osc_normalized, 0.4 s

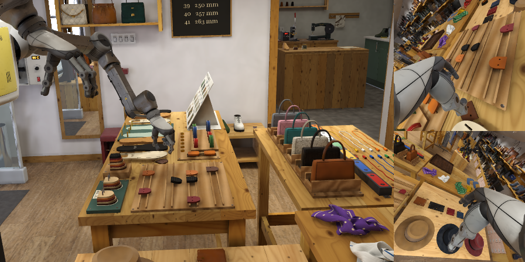R 528 -238 1338, 0 0 -100, 100 0 0, 104, tips 9 -10 133, 25 112 135, 7 113 135, -11 113 131. L 525 468 934, 1 0 -100, -90 44 -1, 38, tips 13 -13 127, 17 -88 128, 7 -47 81, -11 -43 72. Base. Camera 1045 -1108 1521, -22 93 -29, 97 22 -3

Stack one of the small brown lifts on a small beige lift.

[0.000, 0.000, 0.000, 0.000, 0.000, 0.000, -1.00, 0.000, 0.000, 0.000, 0.000, 0.000, 0.000, 0.000, 0.000, 0.000, 0.000, 0.000, 0.000, -0.025, 0.056, -0.031, -0.014, -0.013, 0.452, 0.27, 0.000, 0.000, 0.000, 0.000, 0.000, 0.000, 0.000, 0.000, 0.000, 0.000, 0.000, 0.000, 0.000, 0.000, 0.000]
